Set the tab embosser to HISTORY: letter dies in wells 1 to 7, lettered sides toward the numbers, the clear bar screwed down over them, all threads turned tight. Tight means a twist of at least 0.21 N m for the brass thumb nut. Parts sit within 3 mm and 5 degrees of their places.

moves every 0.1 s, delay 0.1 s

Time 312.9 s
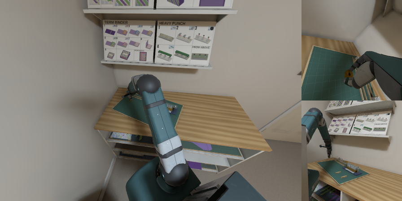C543 R454663425500600501461499592013t516527624i515565625m507545563e496560334 E470543

R556500494499509500500
R557500494499509499500
R557500493500509499500
R557500493500510500500
R556500493500510500500
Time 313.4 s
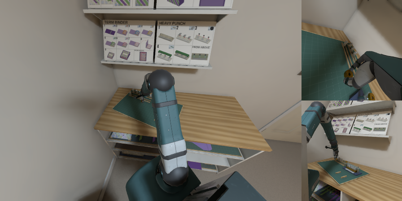C543 R483663421500600501476499597013t516527624i515565625m507545563e508553330 E470543

R556499494499510499500
R557500494499510499500
R557500494500511500500
R557500493500511500500
R557499493500511499500
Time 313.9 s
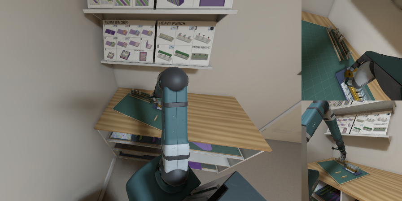C543 R514663417500600501498499600013t516527624i515565625m507545563e520549325 E470543

R557500493500511499500
R557500493500511500500
R556499493500511500500
R552499493500510500500
R548500493500509500500
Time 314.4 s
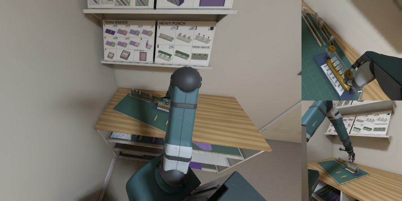C543 R542663414500600501518499598013t516527624i515565625m507545563e530548323 E470543

R542500495500508500500
R536500496500507500500
R525503497500505499500
R515505497
R507504499
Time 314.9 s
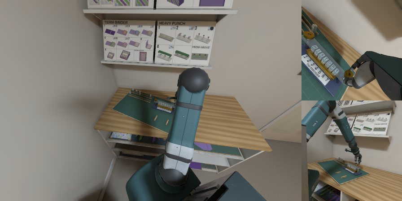C543 R557664412500600501528499596013t516527624i515565625m507545563e535549323 E470544

hold
hold
hold
R500500500
R500501502
R500504502
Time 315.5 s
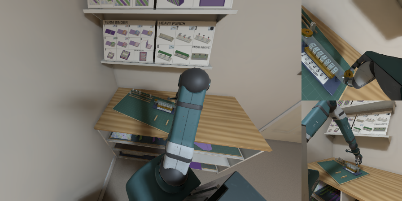C543 R558665412501600501528499596013t516527624i515565625m507545563e535549324 E470543

R500505501
R499505500
R499505499
hold
hold
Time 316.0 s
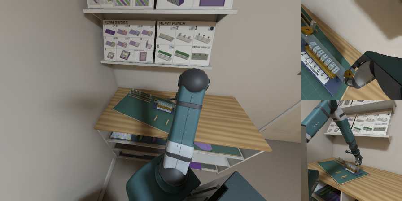C543 R557667412501600501528499596013t516527624i515565625m507545563e536550325 E470544

hold
R500500499t500506499i501493499
R500500498t500499500i500499500
R499499497499500501500t500498500i500502500
R499499497t500495500i500503500
R499499497t500492500i500506499m500499503
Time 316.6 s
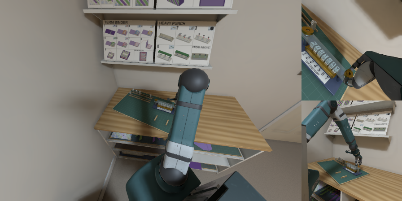C543 R557667411500600500528500596016t516526624i515569626m507545563e536550325 E470543

R500499496500501500500m500499506
R506499491500502500500t500496500i501504499
R511499485500503500500i500502500m499500506
R507500479500503500500m499500506
R498500477
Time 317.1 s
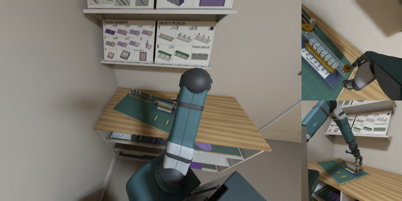C543 R560667407500600500531500595026t515519624i515578625m506544570e536548323 E470543

R488500483499499500500i501497500m500500503
R481500493499496500500i501496500
R479500504500495500500i502495500
R480501514500495500500
R488501522
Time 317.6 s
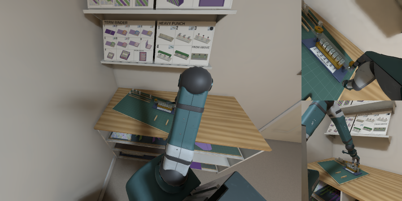C543 R553666402500600500528500596023t515519624i515570625m506543574e534546320 E470543

R499501524i500505501
R511501519500501500500i499507501
R519501509500503500500i499509501
R522500497500504500500i498508501
R520500487500504500500i498503500
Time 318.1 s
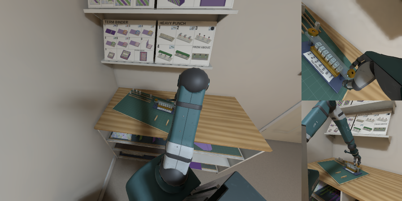C543 R556667409500600499528501596026t516519624i517577626m506544574e535549324 E470543

R511500480500503500500i498499500
R500500479i499496499
R489500484500499500500i500495499
R481500493500497500500i500495499
R479500504500495500500i501495500
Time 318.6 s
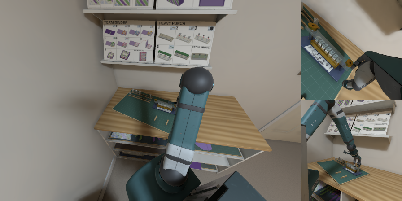C543 R557667401500600500531500595026t515519624i513577625m506544574e535546320 E470543

R480500514500495500500i501498500
R488501522500496500500i501501501
R499502524500498500500i501504501
R511501519500501500500i500508502
R519500509500504500500i499510502
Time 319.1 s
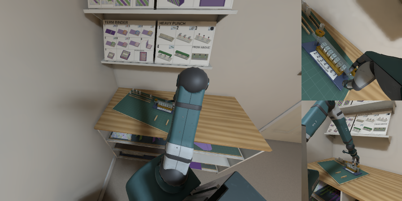C543 R553667409500600499526501597021t515519624i517568625m506544574e534548324 E470544

R523500498500505500500i498510501
R521501488500505500500i498504500
R511500480i498499500
R500500478i499497500
R489500484500499500500i499495500
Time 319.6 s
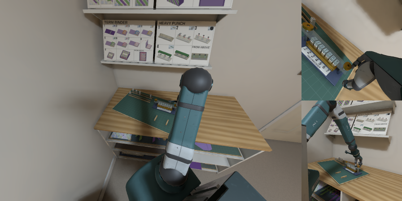C543 R559667404500600500531500595028t515519624i514580626m506544574e536548322 E470543

R482500493500497500500i500495499
R479500504500495500500i502494499
R479501514500495500500i502497499
R487501522500496500500
R498501525i500504501
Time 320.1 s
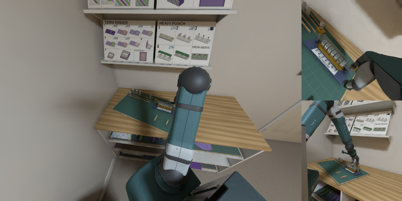C543 R552667404500600500526500596022t515519624i515569624m506543574e534546321 E470544

R511501519500501500500i499507502
R520500509500504500500i499509502
R522501497500505500500i498508501
R521501489500504500500i498502500
R513500490500503500500i498498500
